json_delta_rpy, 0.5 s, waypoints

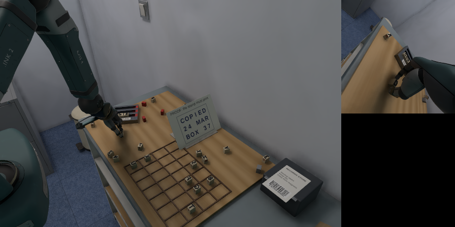R 438 280 36, 26 -22 -94, 44 89 -9, 15, tips 15 25 124, 16 68 125, 7 44 74. Base. Camera 207 -482 655, 43 69 -58, 82 -57 -6

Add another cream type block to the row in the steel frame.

{"arm": {"position": {"x": 0.3, "y": 0.5, "z": -0.2}, "grip": 0.07, "thumb": {"thumb_x": 0.1, "thumb_y": 6.5, "thumb_z": 0.0}, "index": {"index_x": 0.0, "index_y": -6.6, "index_z": 0.1}, "middle": {"middle_x": 0.0, "middle_y": 0.0, "middle_z": 0.1}}, "base": {"forward": 0.1, "left": 0.0, "turn_left": 0.0}}
